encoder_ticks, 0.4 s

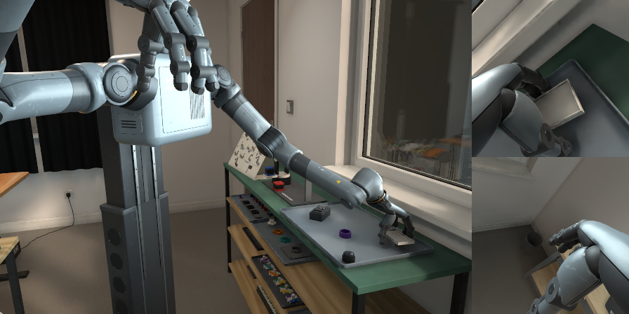R joints -1 82 41 103 -102 95 -165, 456 -441 521, 0 0 -100, 98 -18 0, 96, tips 17 -13 122, 29 106 123, 6 107 125, -18 107 121. L joints 32 24 -36 53 1 -60 81, 674 329 26, 0 0 -100, -70 -71 0, 71, tips 17 -3 123, 28 -91 125, 6 -90 124, -13 -40 65. Torso joints 802. Base. Camera 738 -767 515, -49 84 -21, 87 50 -2
2042,2977,2510,3215,890,3130,169,96,17,-13,122,29,106,123,6,107,125,-18,107,121,2415,2324,1644,2648,2064,1365,2967,71,17,-3,123,28,-91,125,6,-90,124,-13,-40,65,802,0,0,2048

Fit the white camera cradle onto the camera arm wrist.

2041,2977,2510,3216,890,3130,169,96,17,-13,122,29,106,124,6,107,125,-18,107,121,2415,2341,1643,2658,2090,1400,2904,72,17,-3,123,27,-91,125,6,-91,124,-13,-40,67,802,0,0,2048
